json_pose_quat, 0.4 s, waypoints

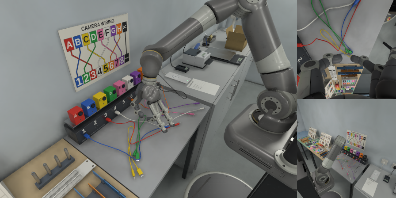R 450 340 1001, -9 22 -97, -98 -20 5, 22, tips 0 -24 158, 30 125 157, 0 21 160, -30 123 158. Base. Camera 1 725 1558, 59 -54 -60, -67 -75 1
{"arm": {"position": [0.450, 0.340, 1.001], "rotation": [0.055, -0.766, 0.631, 0.107], "gripper": 0.022, "thumb": [0.000, -0.024, 0.158], "index": [0.030, 0.125, 0.157], "middle": [0.000, 0.021, 0.160], "ring": [-0.030, 0.123, 0.158]}, "base": [0.000, 0.000, 0.000]}

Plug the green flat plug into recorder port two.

{"arm": {"position": [0.410, 0.408, 0.957], "rotation": [0.030, -0.895, 0.428, 0.120], "thumb": [0.000, -0.023, 0.158], "index": [0.030, 0.124, 0.158], "ring": [-0.030, 0.125, 0.157]}}
